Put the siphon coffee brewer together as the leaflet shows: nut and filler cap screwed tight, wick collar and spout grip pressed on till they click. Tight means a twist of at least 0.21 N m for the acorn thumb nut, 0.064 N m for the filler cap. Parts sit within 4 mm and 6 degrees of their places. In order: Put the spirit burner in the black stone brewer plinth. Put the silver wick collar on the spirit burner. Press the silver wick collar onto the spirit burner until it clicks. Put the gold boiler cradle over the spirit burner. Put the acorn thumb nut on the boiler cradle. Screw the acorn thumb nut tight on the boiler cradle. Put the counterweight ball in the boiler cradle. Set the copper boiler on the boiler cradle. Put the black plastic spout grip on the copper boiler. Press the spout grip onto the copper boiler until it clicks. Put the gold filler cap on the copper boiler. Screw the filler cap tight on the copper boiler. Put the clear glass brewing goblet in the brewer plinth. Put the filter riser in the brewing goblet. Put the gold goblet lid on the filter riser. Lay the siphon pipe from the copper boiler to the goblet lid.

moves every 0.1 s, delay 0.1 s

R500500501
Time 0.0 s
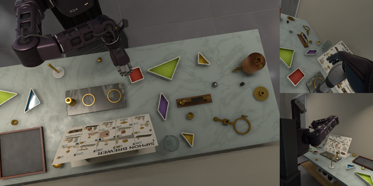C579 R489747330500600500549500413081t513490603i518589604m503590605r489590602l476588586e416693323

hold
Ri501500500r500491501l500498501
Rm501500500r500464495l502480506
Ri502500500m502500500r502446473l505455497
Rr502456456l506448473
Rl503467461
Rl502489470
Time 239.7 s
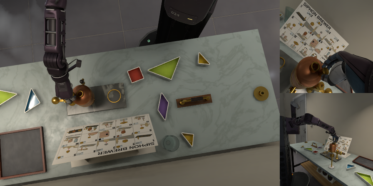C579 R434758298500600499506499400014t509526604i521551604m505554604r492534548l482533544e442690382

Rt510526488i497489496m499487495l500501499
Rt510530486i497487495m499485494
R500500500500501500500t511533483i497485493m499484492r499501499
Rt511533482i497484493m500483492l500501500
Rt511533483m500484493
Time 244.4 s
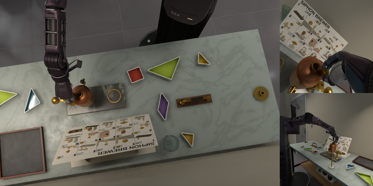C579 R434758298499600500503500400014t509526604i520550604m505555605r492535548l482534543e442690382

Rt507524490i498492497m500485493
Rt500523489i498492497m500484492r499501499l500501500
Rt496517492i499495498m500490496
Rt497519491i499494498m499489496
Rt497520490m499488495
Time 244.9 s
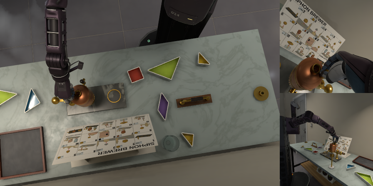C579 R433758298500600500498500400003t519534602i519545602m505553604r491536547l482535543e443686380

Rt498520490i499493497m499486494
R501499500t497513494i500498499m500490496r500500501l500500501
Rt496498500i501508502m501499499r501498503l501498504
Rt495486502i501516503m501506501r500499505l500499504
Rt495484503i501515503m501507501r500498507l501498505
Rt495484502m500507501
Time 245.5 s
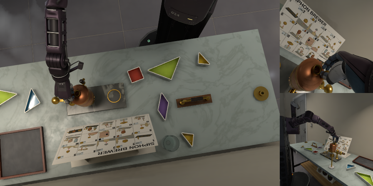C579 R433758298500600500497500400015t515528603i520554605m505556605r491535551l482534546e443686380

Rt496489501m500503500
Rt499497500m500501500l500500502
Rt500501500l500500501
Rt501504500
hold
hold
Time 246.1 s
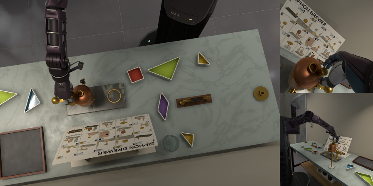C579 R433758298500600500497500400031t512517605i520560606m505560605r491534555l482533550e443686380

hold
hold
R503500501500499501500t500501500i500499500
R504500501500495501500m500499500
R504500501500482501500
R502500501500470500500
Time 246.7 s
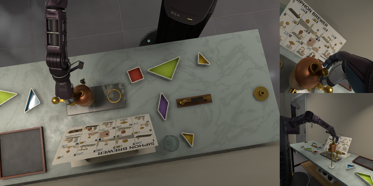C579 R434758298499600500503500400028t512519605i520559606m505560605r491534555l482533550e443687380

R500499501500463500500
R500499501499459500500
R502499500499468500500
hold
R502499501500496500500
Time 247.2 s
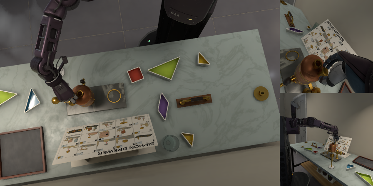C579 R434759298500600499558499419027t512519605i520559606m505560605r491534555l482533550e442699376

Rt500503500i500497500m500498500
Rt500505500i500494500m500495500
Rt500505500i500494500
Rt500505500m500495500
R502499500t501508498i499496499m500497499
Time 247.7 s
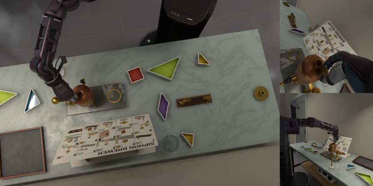C579 R434758298500600499559499419019t512522605i520553606m505555605r491534555l482533550e442700375

Rt503526489i498488495m499490495r500501498l500500498
Rt505539478i497480491m499483490r500500497l501500498
Rt505536481i497482492m499484492
Rt503528487i498485494m500486494r500500498l501501498
Rt502525489i498486495m500487495r500500498l501500498
Rt503523491i499487496m501488496r500500498l500500498
Rt502519493i498491497m500491496r500500498l500500498
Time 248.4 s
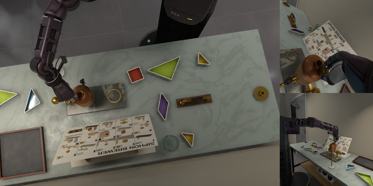C579 R434758298500600499559499419014t513526604i520551605m504554605r492534552l483533547e442700375

R502499500500503500500t501515495i498493498m500493497r500500498l500500498
R501500500500514501500t501512496i499495498m500495497r500501498
R501500500500525501500t500509498i499497499m501496499r500501498l500501498
R501499501500530500500t502510498
R501499501500529500500t504515495i499494498m500492497r500501499e498489516
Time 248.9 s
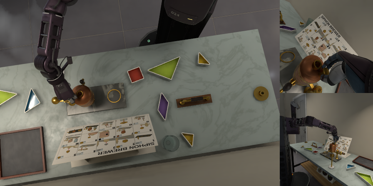C579 R434758298499600499538500408016t510524604i520551605m506555605r492534549l482534544e441697379

R501500500500527500500t506519494i498492498m499490496r500501499l500501499
R501500499500524499500t505517495i499493498e503481501
R499500499500518499500t506518494m499488495r500501499e507474492
R498500499500510500500
R499500500t504515495i499497499m499489495
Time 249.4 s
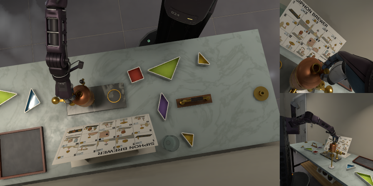C579 R434758298500600499499499400013t512527604i520548604m506556605r492536547l482535543e442688381

Rt501513496m499488495
hold
Rt497509497m499489496
Rm499491497
Rt498504499i500499500m500495499
Rt501500500i500501500m501500500
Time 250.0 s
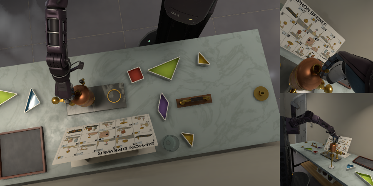C579 R433758298500600500498500400008t516529604i519546604m505554605r492536547l482535543e443686380

Rt500498500i500503500m501502500
Rt500496500i500505500m500504500
Rt498492500i500511501m500508500r500500501l500500501
Rt497490500i501511501r500497503l500498504
Rt496491500i501511501m500502500r500498505l500499503
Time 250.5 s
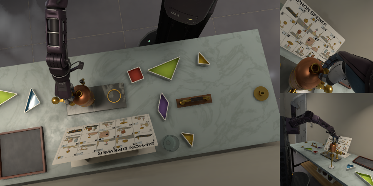C579 R433759298500600500498500400023t516523604i519554605m506561605r492536548l482535543e443686380

Rt497495501i501505501r500499503l501498503
Rt498499501r500500502l501499504
Rt500501500i500499500r500500502
Rt500502500
Rr500500502
Rr500500502l500500501
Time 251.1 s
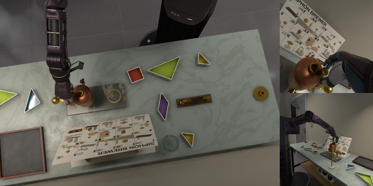C579 R433759298500600500498500400030t513518605i520561605m506561605r492534553l482532549e443686380

hold
R502498501r500500502
R503493501500497500500r500500501
R504487501501494500500t500495500i500505500m500505500
R504480501501490500500e496507508
R507474501500486500500t500495500i500505500m500505500e495510510
R517473503500484500500t500485500i500514500m500514500e496508511
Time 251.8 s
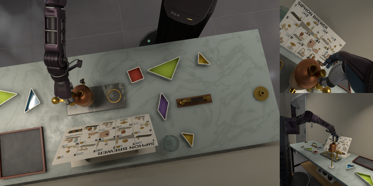C579 R434754298500600500506500400037t513515605i520564605m506564605r492534555l482532550e442687382

R530475505500484500500t500476499i500522500m500524500e498502510
R543481506500485500500
R551486507500485500500i500511498
R555491508500487500500i500504499
R554494508500489499500
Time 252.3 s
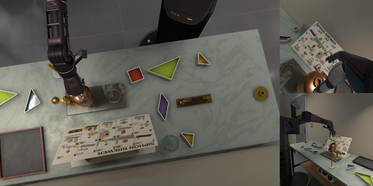C579 R450743300499600500533500406081t513491604i520587605m506589605r492534555l482532550e441687387

R547497507500491499500i500503499
R538499505500493499500
R527500504500496499500
R517500503500498500500
R509500501
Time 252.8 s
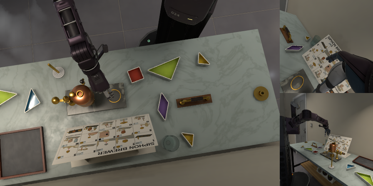C579 R472741303500600500547500412081t513490603i520589604m506589605r492534555l482532550e442684386

hold
hold
hold
R502499500500499499500
R507498498499498498500e501498498
R515496495497496496500e502497495
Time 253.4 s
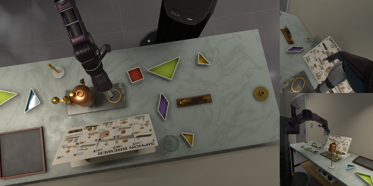C579 R474741303500600500548500412081t513490603i520589604m506589605r492534555l482532550e443684385

R526492491495494493500e503497491
R536489486493492490500e503498488
R545484482490491488500e505498483
R551481479487491485500e506498480
R554478478486492483500e507500478
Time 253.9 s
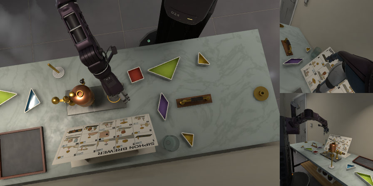C579 R489736297514598490556484419081t513490603i520589604m506589605r492534555l482532550e445682379

R555475475485495483500e509501475
R554475473485500483500e511503472
R551478472487504484500e513502471
R546484471489508486500e514506469
R539493472493512490500e516507469
